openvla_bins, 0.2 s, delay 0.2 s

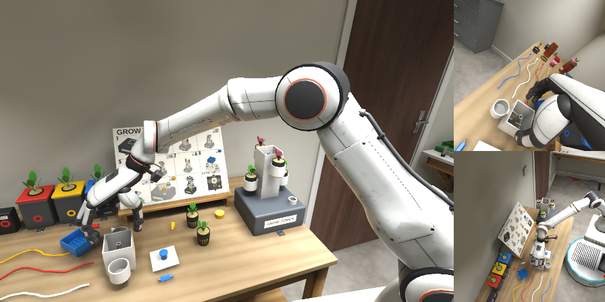R -311 224 676, -2 92 40, -93 12 -34, 87, tips 21 12 177, 34 121 178, 9 121 178, -14 57 94, -30 56 85. Base. Camera 616, 3 -92 -39

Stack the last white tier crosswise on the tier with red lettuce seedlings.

128 134 131 128 128 128 163 128 128 128 128 128 128 128 128 128 128 128 128 128 128 128 128 128 128
